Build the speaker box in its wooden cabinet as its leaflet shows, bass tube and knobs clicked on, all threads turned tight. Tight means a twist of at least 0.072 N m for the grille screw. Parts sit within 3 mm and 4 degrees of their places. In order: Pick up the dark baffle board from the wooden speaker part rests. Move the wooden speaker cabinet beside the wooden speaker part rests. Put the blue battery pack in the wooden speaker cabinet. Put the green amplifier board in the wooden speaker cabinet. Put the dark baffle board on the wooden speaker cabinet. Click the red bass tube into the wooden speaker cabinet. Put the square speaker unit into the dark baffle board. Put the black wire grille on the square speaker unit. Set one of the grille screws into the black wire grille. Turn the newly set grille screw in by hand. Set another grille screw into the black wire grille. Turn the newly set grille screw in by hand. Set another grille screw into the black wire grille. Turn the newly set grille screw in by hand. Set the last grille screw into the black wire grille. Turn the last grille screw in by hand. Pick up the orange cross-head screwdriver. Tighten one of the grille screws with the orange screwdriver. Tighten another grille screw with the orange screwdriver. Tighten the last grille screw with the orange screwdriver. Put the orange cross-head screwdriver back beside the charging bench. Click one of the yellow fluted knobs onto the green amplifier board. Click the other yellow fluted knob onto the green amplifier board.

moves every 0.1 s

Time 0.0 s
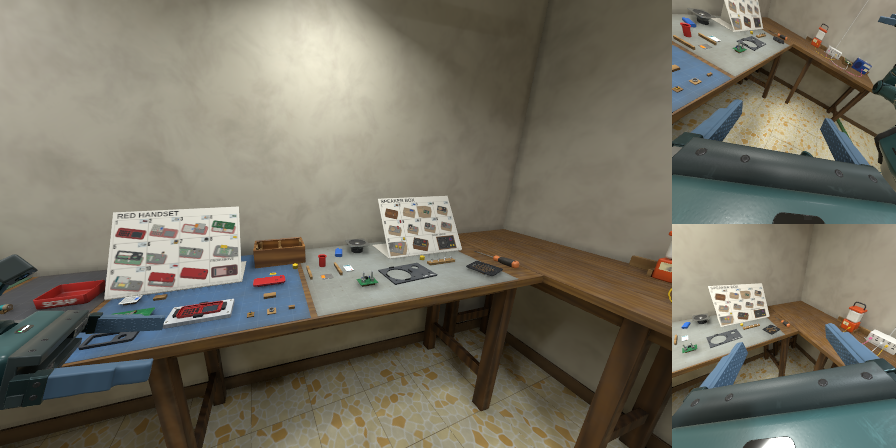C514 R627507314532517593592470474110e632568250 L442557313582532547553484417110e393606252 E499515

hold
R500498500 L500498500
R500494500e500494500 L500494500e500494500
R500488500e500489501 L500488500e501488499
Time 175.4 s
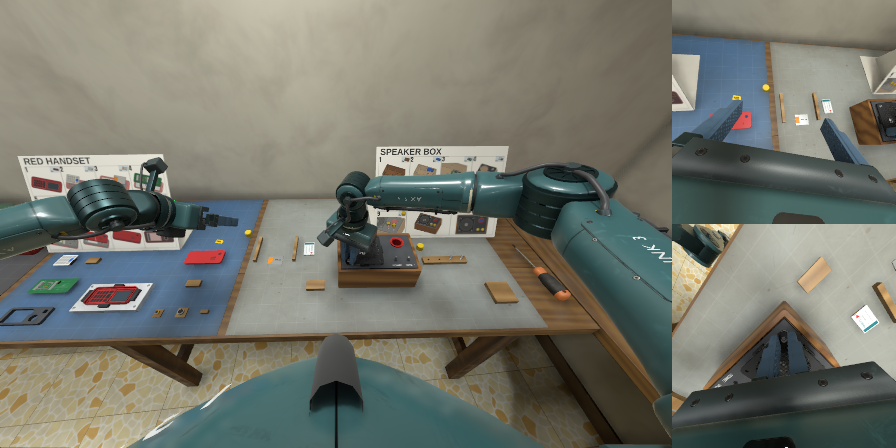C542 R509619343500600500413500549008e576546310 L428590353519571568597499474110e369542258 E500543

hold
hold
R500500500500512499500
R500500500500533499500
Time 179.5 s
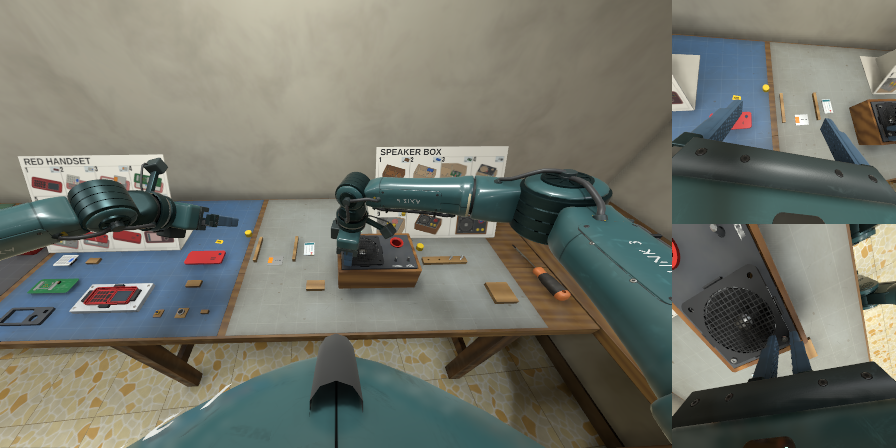C542 R509619343500600500482500402017e576548309 L428590353519571568597499474110e369542258 E500543

R503491500500496500500
R507483501500490500500
R514484503500485500500
R521490504500483500500
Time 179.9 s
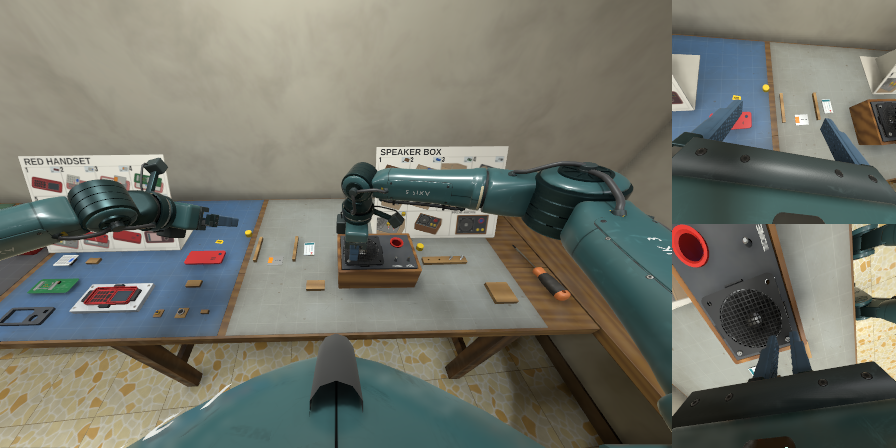C542 R513614344500600500498500400017e579545309 L428590353519571568597499474110e369542258 E500543

R527492506500481501500
R530494506500481501500
R532495506500481500500
R533496507501481500500
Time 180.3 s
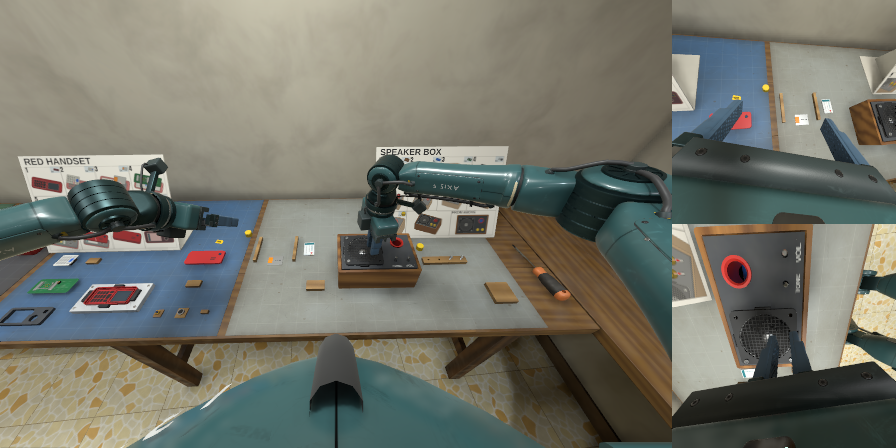C542 R526611346500600500526500403017e588544306 L428590353519571568597499474110e369542258 E500543

R535496508501481500500
R536497508500481500500
R536498507500481500500
R536500507500480500500
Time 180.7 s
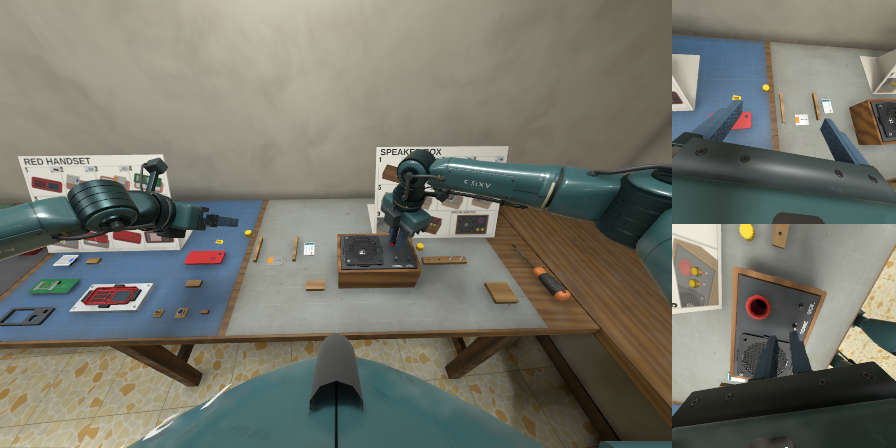C542 R542610349500600500552500415017e598543301 L428590353519571568597499474110e369542258 E500543

R537501508501480500500
R537501508501481500500
R537502508500481500500
R537503508500481500500
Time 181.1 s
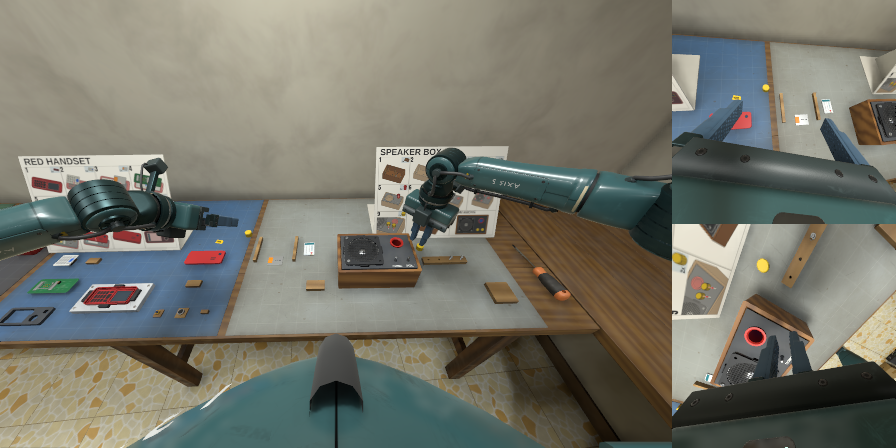C542 R558611353500600500574500433017e605543296 L428590353519571568597499474110e369542258 E500543

R536505507501481500500e513498490
R536506507501480500500
R536507507500480500500
R535510507500481500500
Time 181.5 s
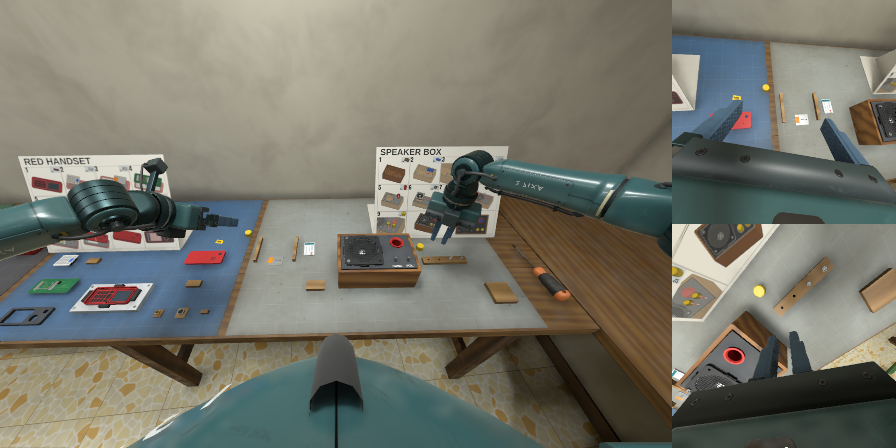C542 R573613356500600499590500457017e610543292 L428590353519571568597499474110e369542258 E500543

R533512507501481500500
R532515507501481500500
R529519506501481500500
R526523505501481500500
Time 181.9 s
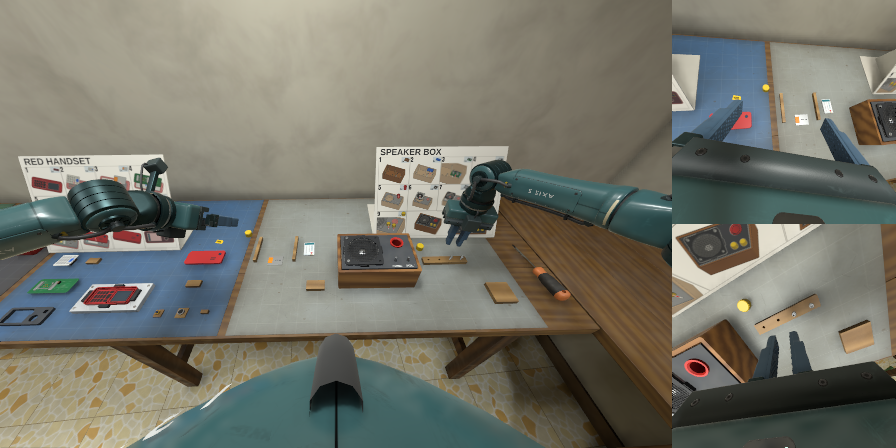C542 R586621359499600500599501484017e612546290 L428590353519571568597499474110e369542258 E500543

R519527504500483499500
R512527503500486499500
R505518501501492500500
R502507500501497500500
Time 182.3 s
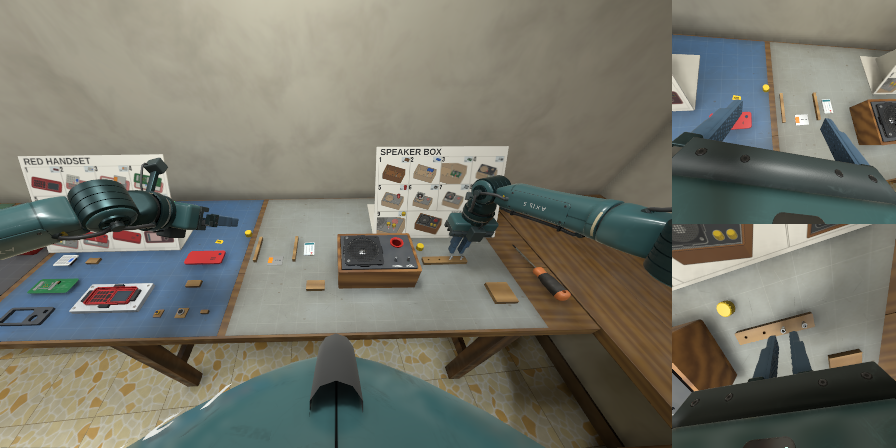C542 R590630359500600500600500500017e611551290 L428590353519571568597499474110e369542258 E500543

hold
hold
R498507500
R498514500
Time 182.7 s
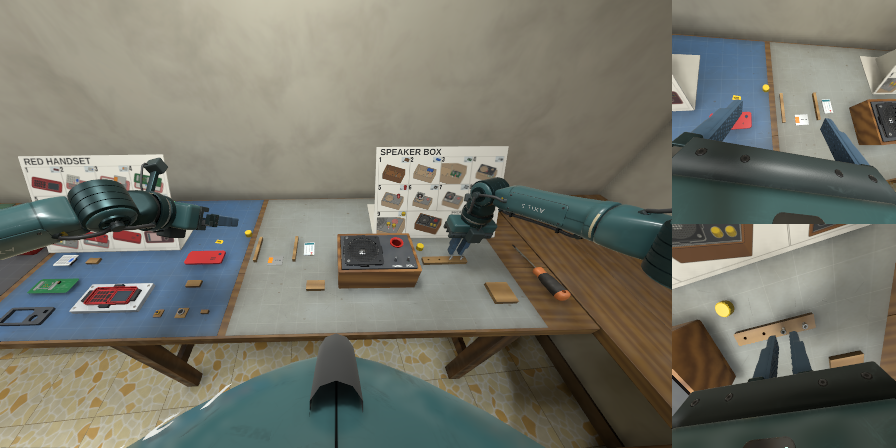C542 R590632359500600500600500501017e611552290 L428590353519571568597499474110e369542258 E500543

R499518500
R500516501
R500510500
R500503500
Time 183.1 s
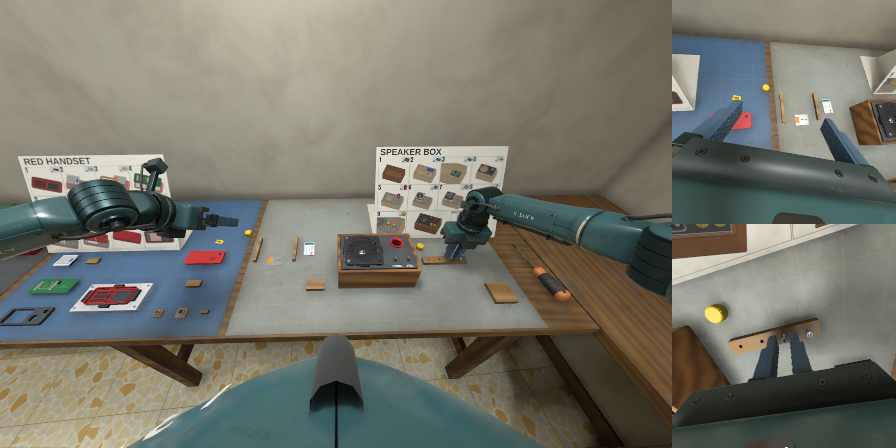C542 R590637359500600500600500501017e609555291 L428590353519571568597499474110e369542258 E500543

hold
hold
R500501500
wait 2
R500500500500500500483
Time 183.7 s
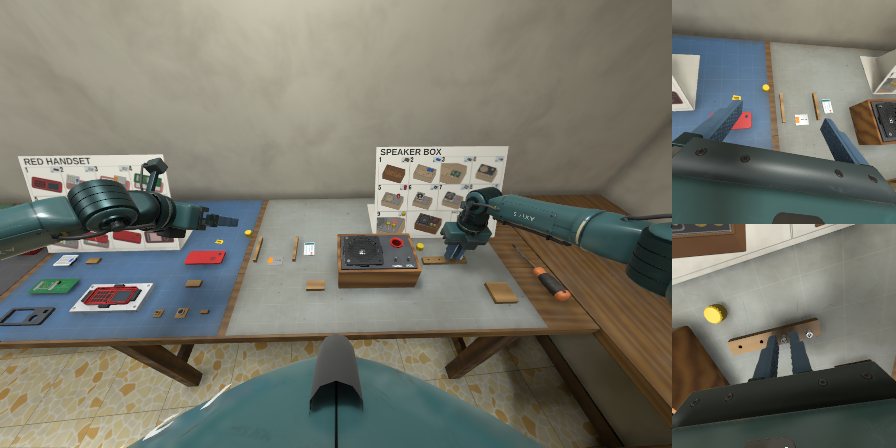C542 R590637359500600500600500501017e609555291 L428590353519571568597499474110e369542258 E500543

hold
hold
hold
hold
hold
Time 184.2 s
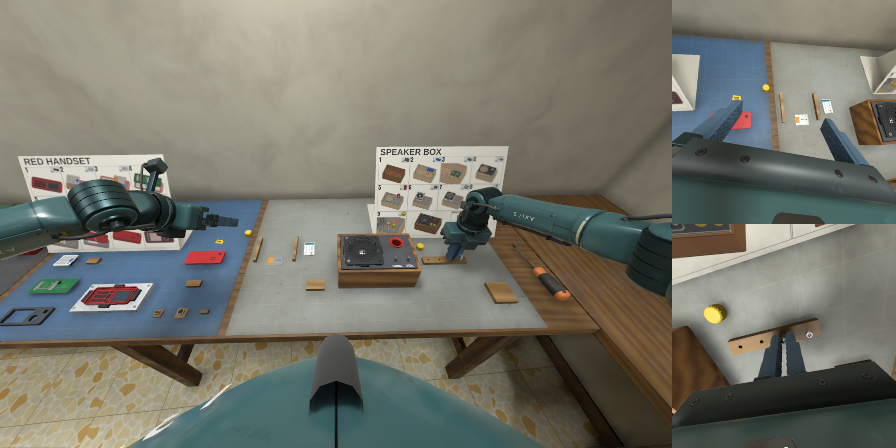C542 R590637359500600500600500501008e609555291 L428590353519571568597499474110e369542258 E500543

R498486500500499500500
R493473500500497500500
R481465501500494500500
R469466500499490500500
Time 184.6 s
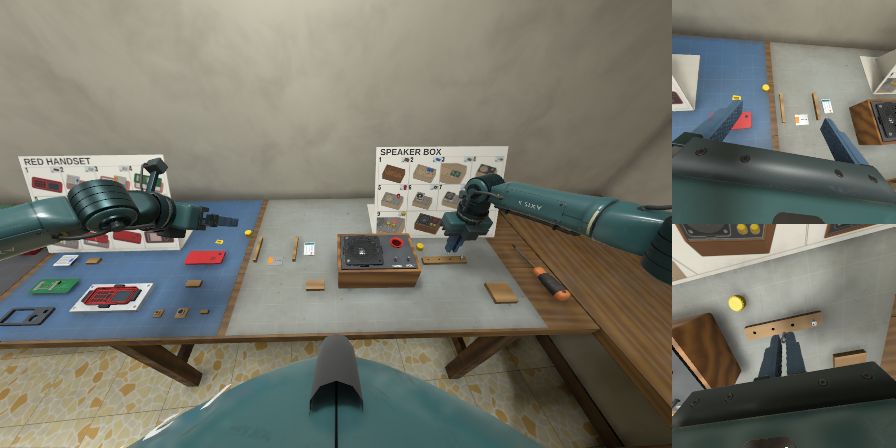C542 R584626360500600500600500507008e610551291 L428590353519571568597499474110e369542258 E500543

R462467501499489500500e493483508
R460469501499490500500e489484511
R458470501500490500500
R457472501500490501500
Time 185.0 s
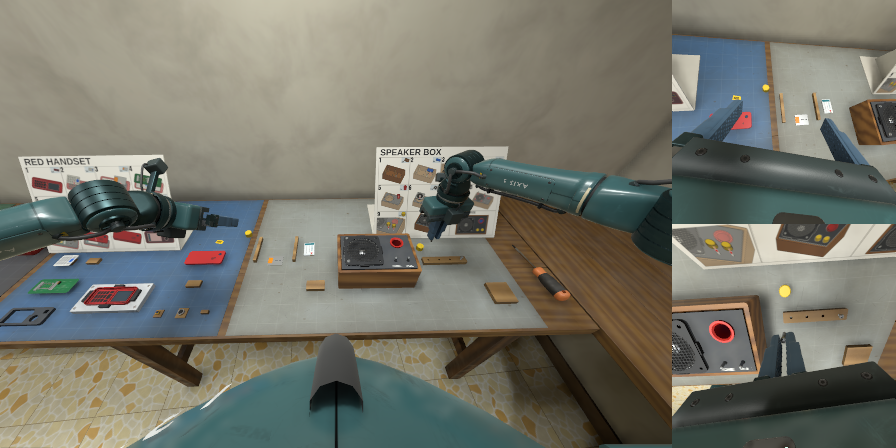C542 R567613360500600500597500523008e606544295 L428590353519571568597499474110e369542258 E500543

R456475501500490500500
R455477501500490500500
R453480501500489500500
R453485501499488501500
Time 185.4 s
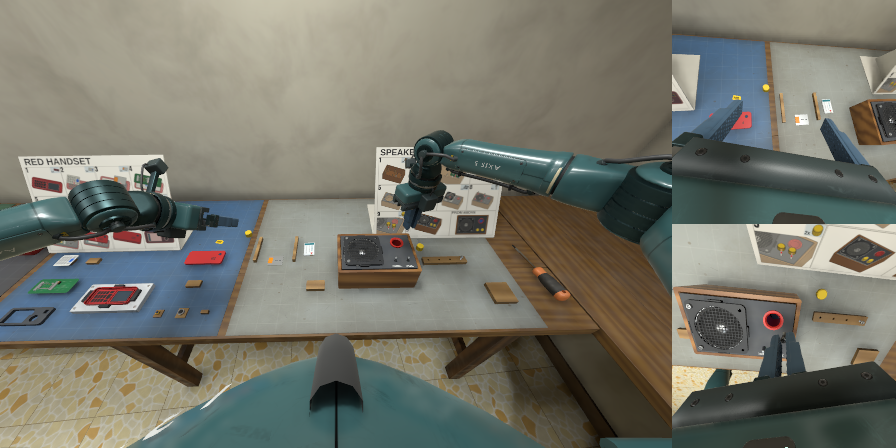C542 R548604360500600500593500538008e597541301 L428590353519571568597499474110e369542258 E500543

R453496502499488501500
R457508502500488500500
R471520501501491500500
R486524500501494500500
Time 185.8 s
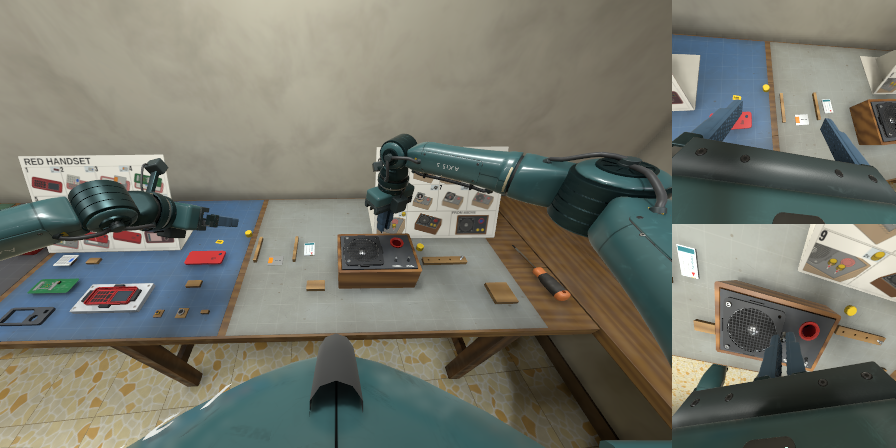C542 R533608361501600500586500551008e586542307 L428590353519571568597499474110e370542258 E500543

R496517500
R499506500
hold
hold
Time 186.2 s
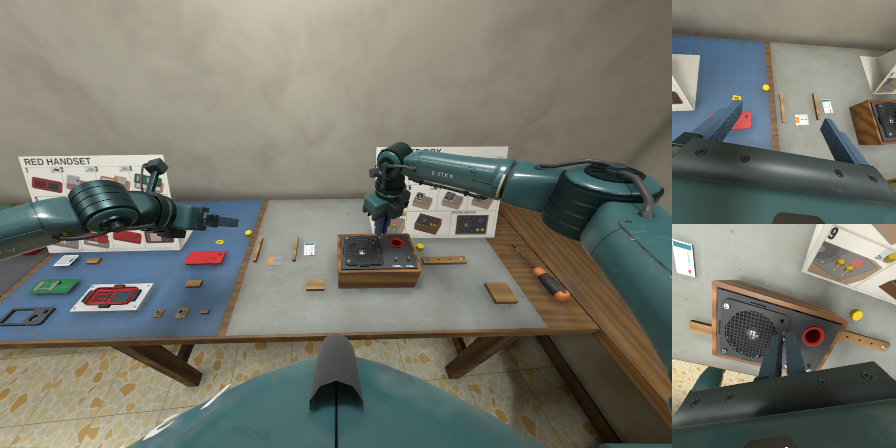C542 R532611361500600500585500552008e584545307 L428590353519571568597499474110e369542258 E500543

R497502506
R494503510
R495504508
R498504503
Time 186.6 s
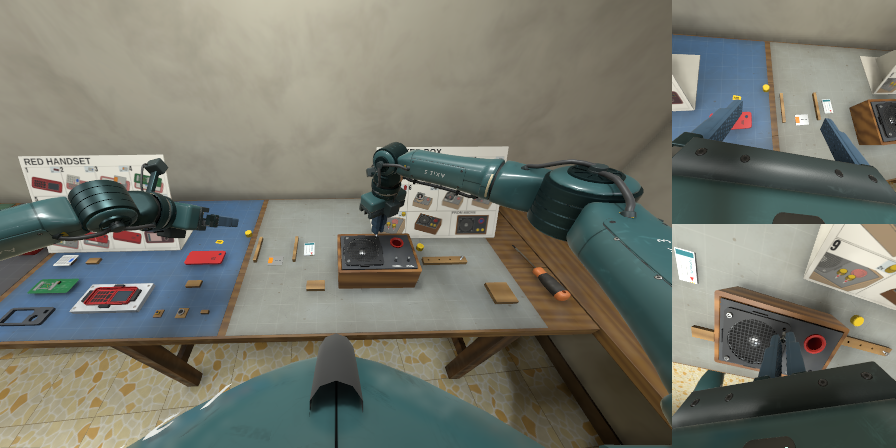C542 R530613364500600500585500552008e581546308 L428590353519571568597499474110e369542258 E500543

R501506501
R500507500
R500509500
R500508500
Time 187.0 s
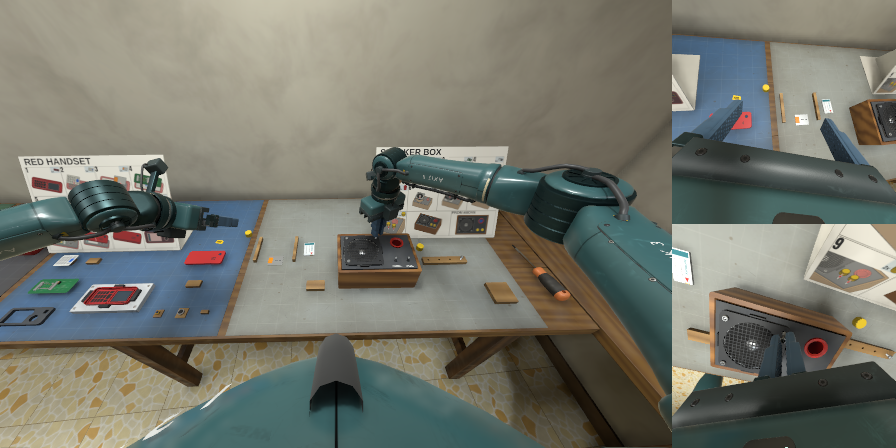C542 R530616364500600500585500552008e580547308 L428590353519571568597499474110e369542258 E500543

R500505500
hold
hold
hold
R500507499
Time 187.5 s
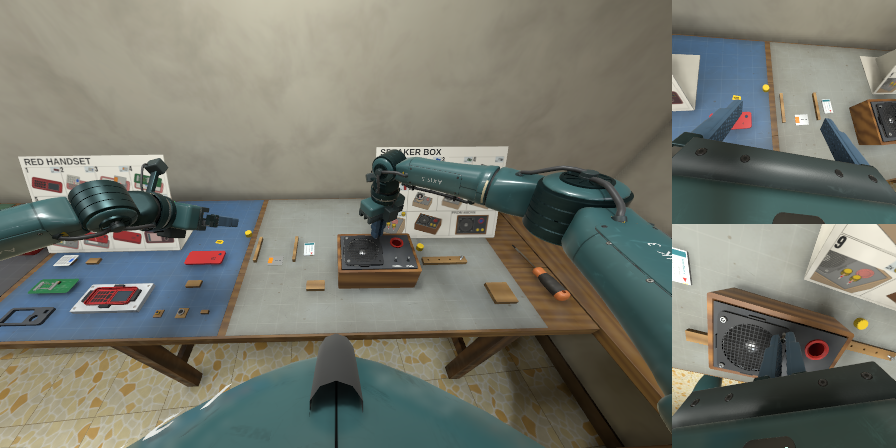C542 R530617364500600500585500552008e580548308 L428590353519571568597499474110e369542258 E500543

R501513499
R501511500
hold
R501503500500500500500
hold
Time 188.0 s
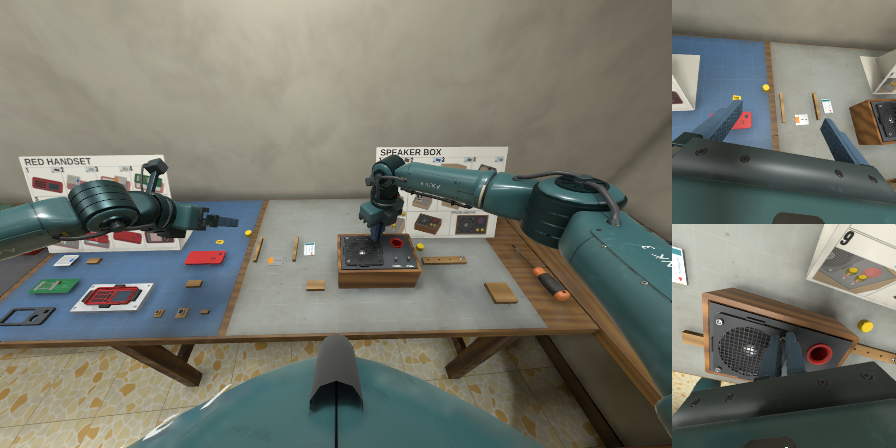C542 R530620364500600500585500553008e580549308 L428590353519571568597499474110e369542258 E500543

R501503500500504500500
R501503500500521500500
R501503500499540500500
R502502500499550499500e500498500
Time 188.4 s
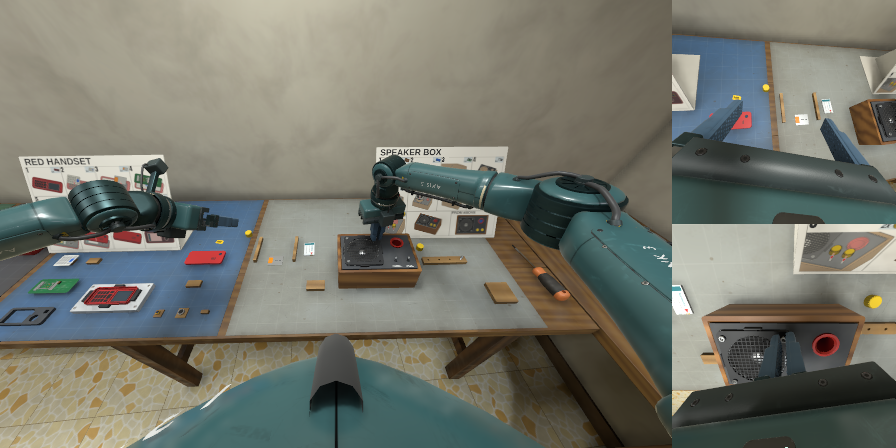C542 R530620364499600500599501517008e580549308 L428590353519571568597499474110e369542258 E500543

R502502500499553499500
R502502500499553499500
R502502500499553499500
R503502500499553499500
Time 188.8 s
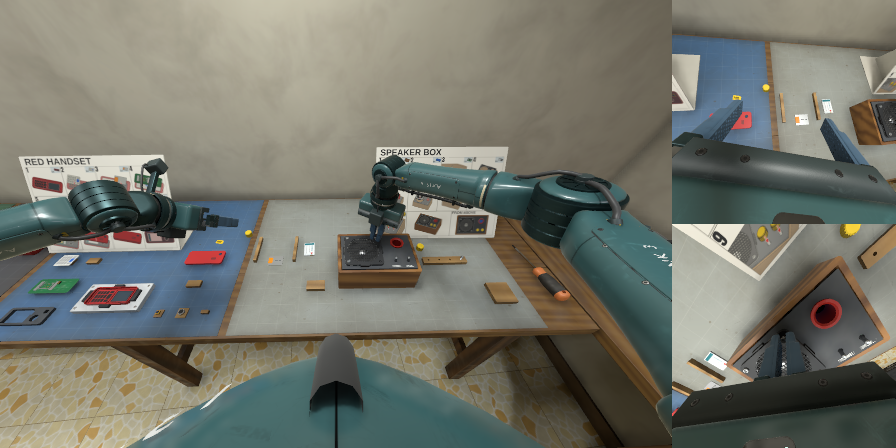C542 R530620364499600500583501444008e580549308 L428590353519571568597499474110e369542258 E500543

R503502500499553499500
R503502500499553499500
R503502500498553499500
R504502500498553499500
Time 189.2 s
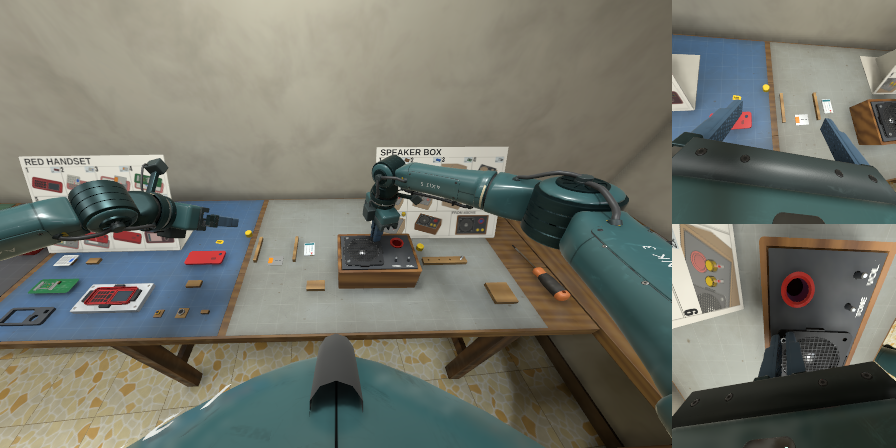C542 R530620364499600501520501402008e580549308 L428591353519571568597499474110e369542258 E500543

R504502499498553499500
R504502499499553499500
R504502499499549498500
R504502498498531499500
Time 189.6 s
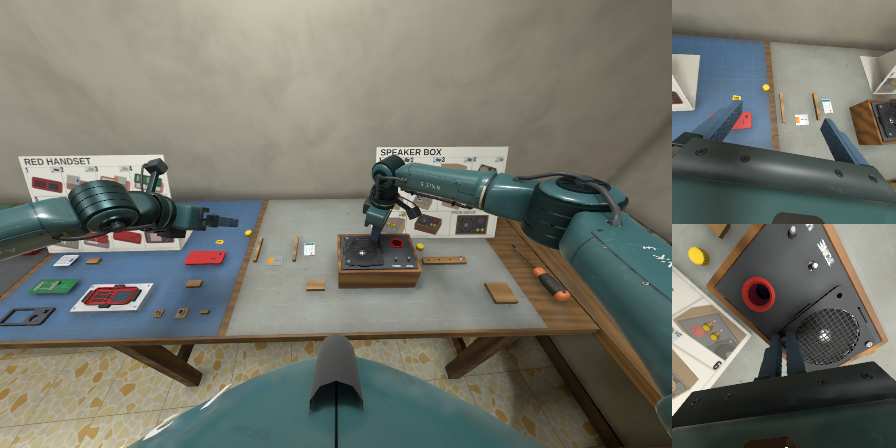C542 R530620364499600501452501412008e580550308 L428591353519571568597499474110e369542258 E500543

R504502498498513499500
R504502498499503499500
hold
hold
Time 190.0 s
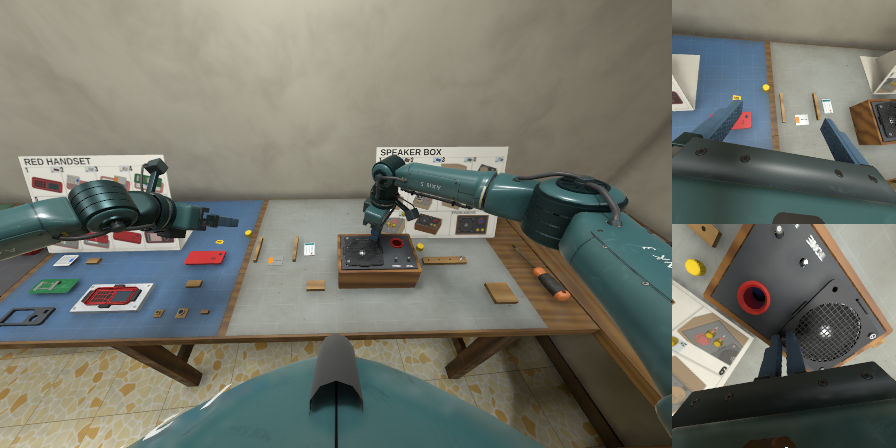C542 R530620364499600501448500415008e580550308 L428591353519571568597499474110e370542258 E500543

R504502498499500499510
R504502498499500499507
hold
hold
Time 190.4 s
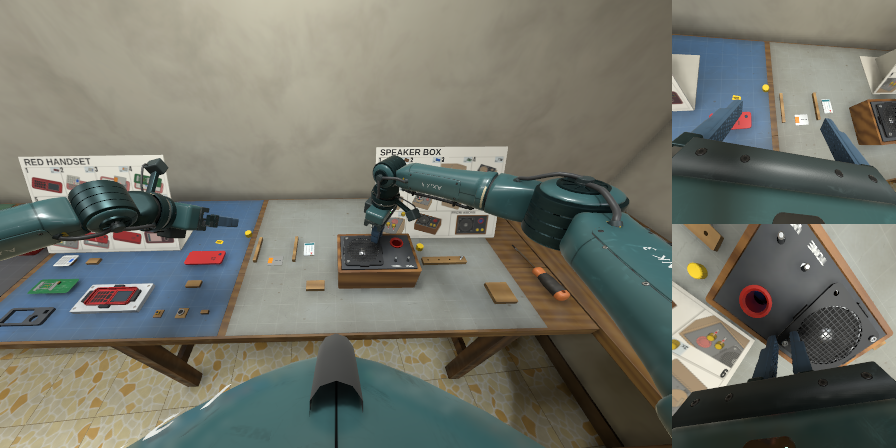C542 R530620364499600500448500415018e581550308 L428590353519571568597499474110e369542258 E500543

R500502500
R500503500
R500504500
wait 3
R499501501
R498498501500497500500
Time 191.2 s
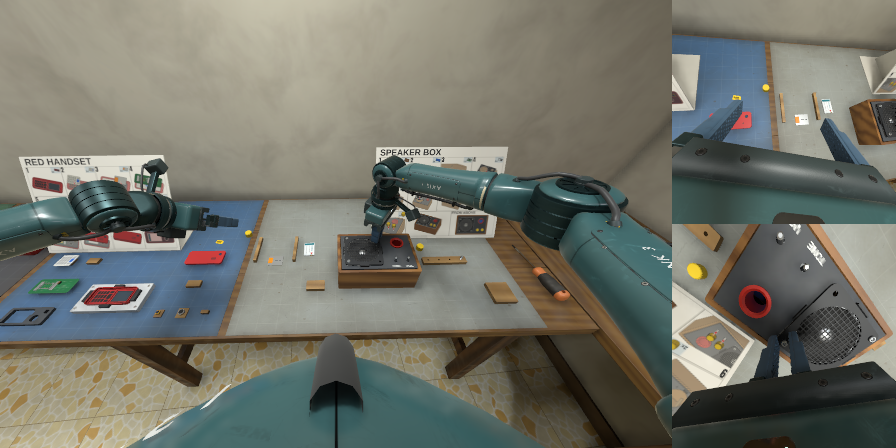C542 R530620364500600500448500415015e580550308 L428590353519571568597499474110e369542258 E500543

R498498501500477500500e498495501
R499498501501456500500
R499499501501446501500
R500499500501444501500
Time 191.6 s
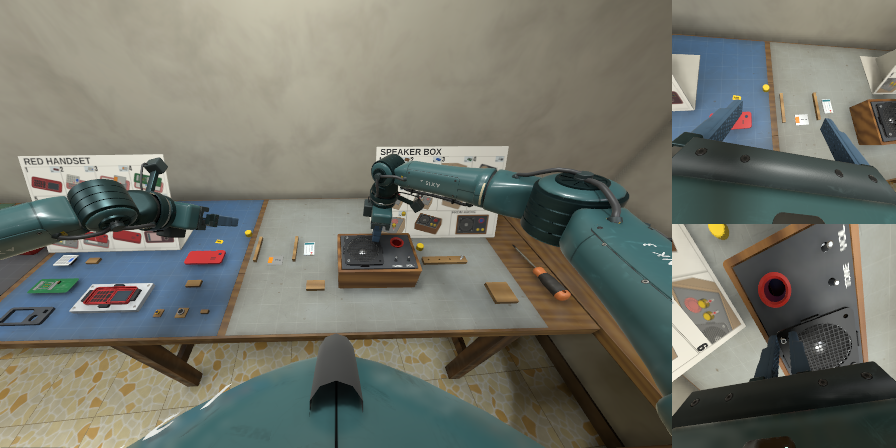C542 R530619364500600500498500400015e580548308 L428590353519571568597499474110e369542258 E500543

R500500500501443500500
R500500500501443500500
R500500500501444500500
R500500500501444501500
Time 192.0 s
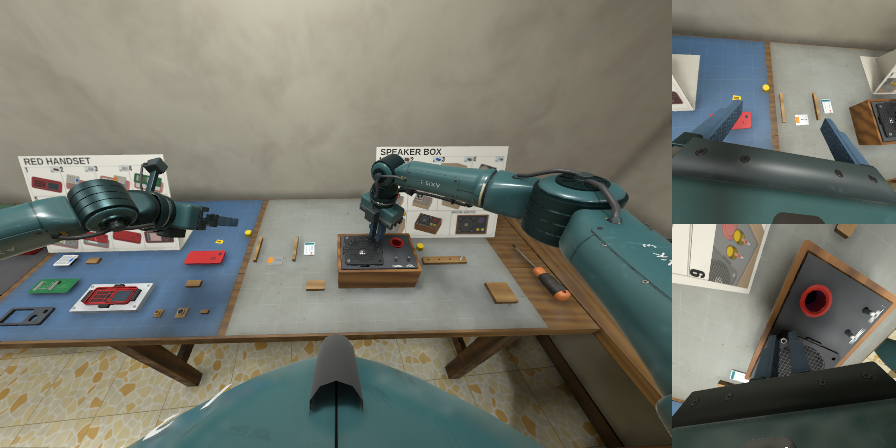C542 R530619364500600500572500431015e580549308 L428590353519571568597499474110e369542258 E500543

R500500500500443501500
R500500500500443500500
R500500500501444500500
R500500500501444501500
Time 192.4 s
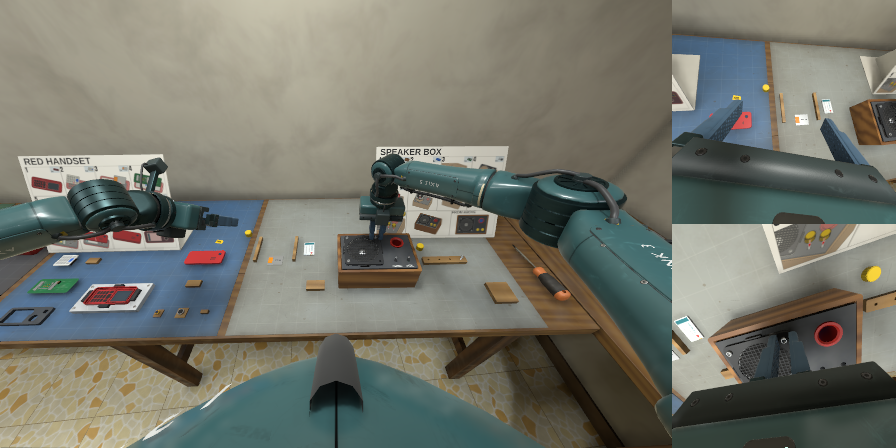C542 R530619364500600500600500507015e580549308 L428590353519571568597499474110e369542258 E500543

R500500500501443501500
R500500500501443501500
R500501500501443500500
R500501500501444500500e497497502
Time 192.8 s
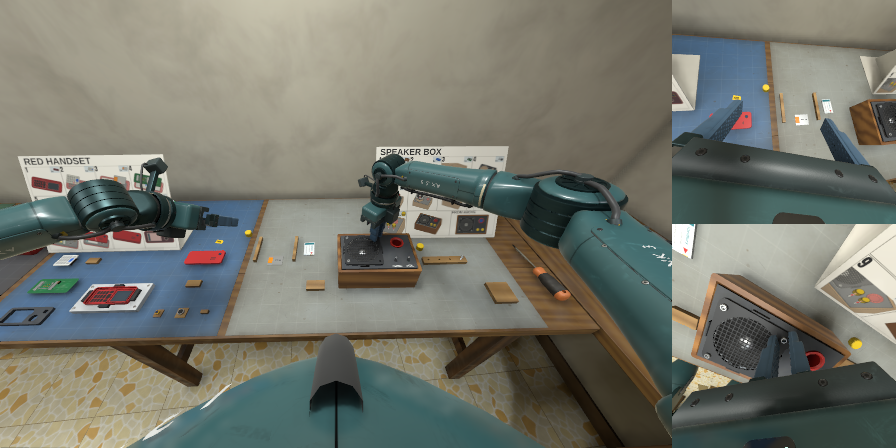C542 R530619364500600500562500579015e580549308 L428590353519571568597499474110e369542258 E500543

R500500500500444500500
R500499500500443501500
R500500500501443501500
R500500500501444501500
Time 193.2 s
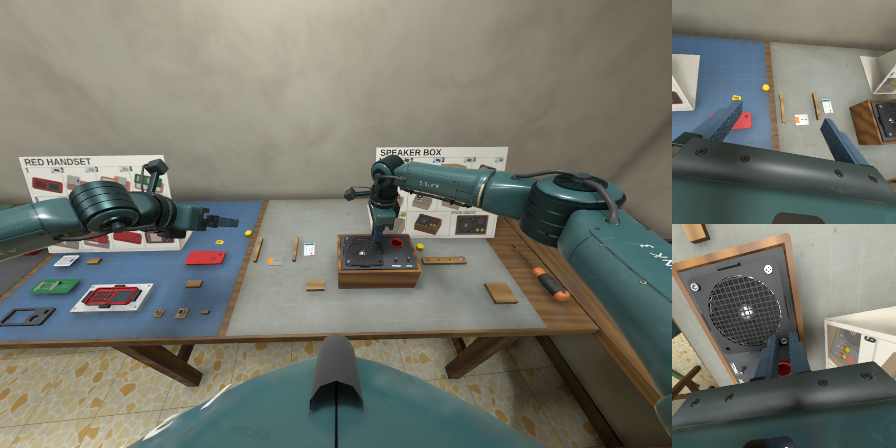C542 R530620364500600500483500599015e579549308 L428591353519571568597499474110e369542258 E500543

R500500500501444500500
R500500500501443500500
R500500500500443500500
R500500500500444500500
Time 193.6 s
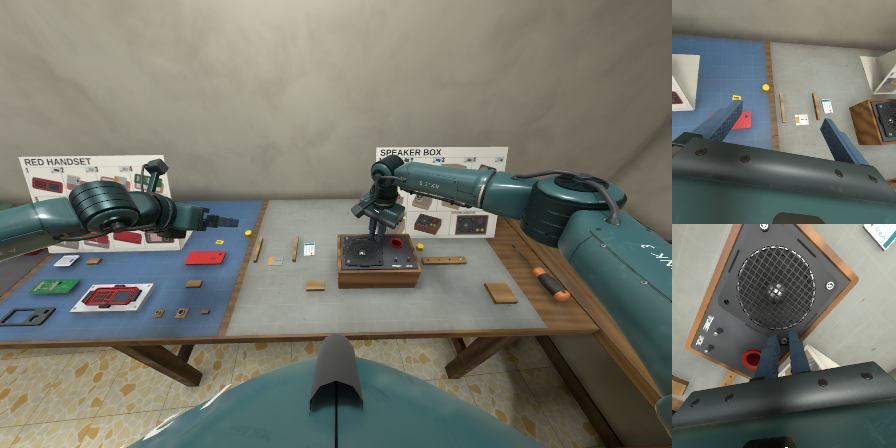C542 R530620364500600500416500554015e579549308 L428591353519571568597499474110e369542258 E500543

R500500500501444501500
R500500500501443501500
R501500500501443500500
R500500500500447500500
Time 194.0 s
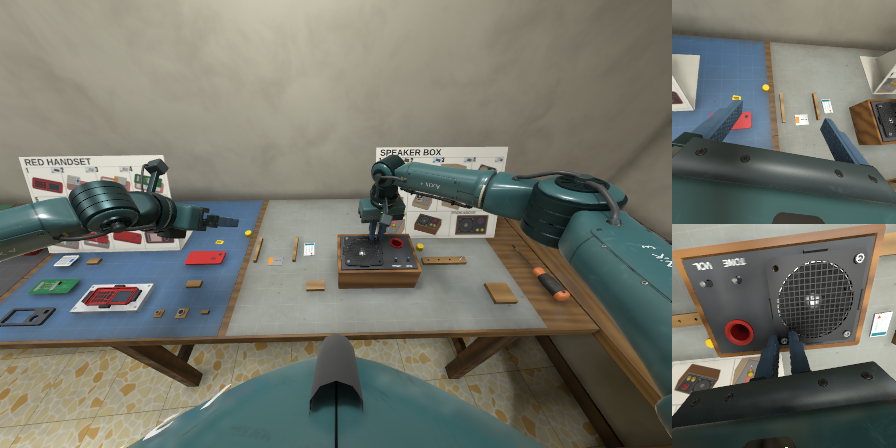C542 R530619364500600501404500474015e580549308 L428591353519571568597499474110e369542258 E500543

R500500500500467500500
R499500500500488500500
R500501500500498500500
hold
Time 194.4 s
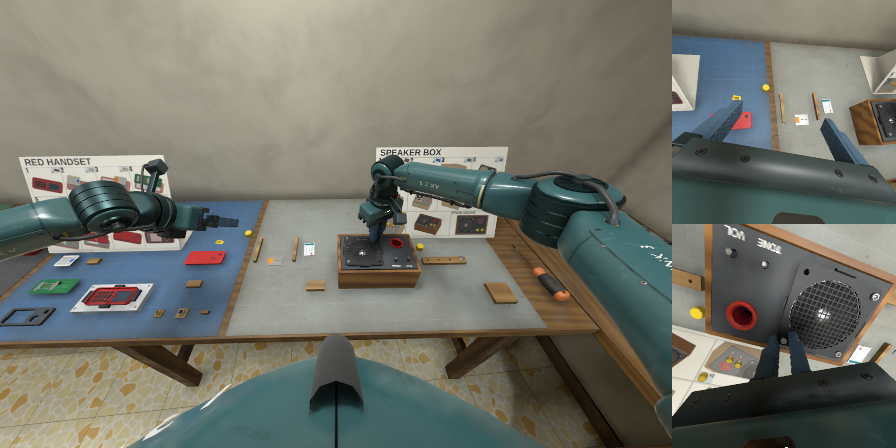C542 R530620364500600500416500446015e580549308 L428591353519571568597499474110e369542258 E500543

R500500500
R500500500500500500485
hold
R500500500
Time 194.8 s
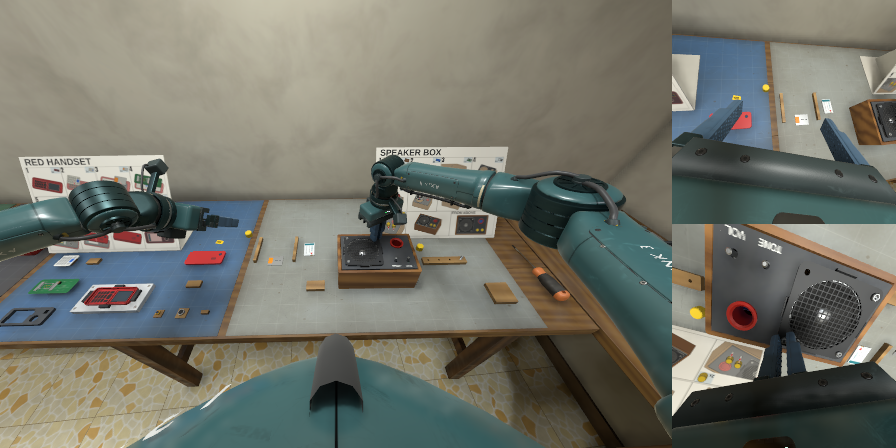C542 R530620364500600500416500446008e580549308 L428591353519571568597499474110e369542258 E500543

hold
R500500500500504500500
R500500500500524500500
R500500500500544500500
